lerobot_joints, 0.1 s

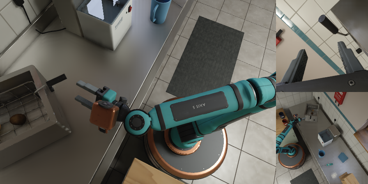R joints 5 -23 122 -100 43 43, 569 -197 1161, 68 -74 0, 36 33 -87, 57. Camera 497 93 1744, -18 -36 -92, -94 33 6
{"j1.pos": 5.3, "j2.pos": -23.0, "j3.pos": 122.2, "j4.pos": -99.9, "j5.pos": 42.9, "j6.pos": 43.0, "grip.pos": 52}

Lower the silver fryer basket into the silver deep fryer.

{"done": true}
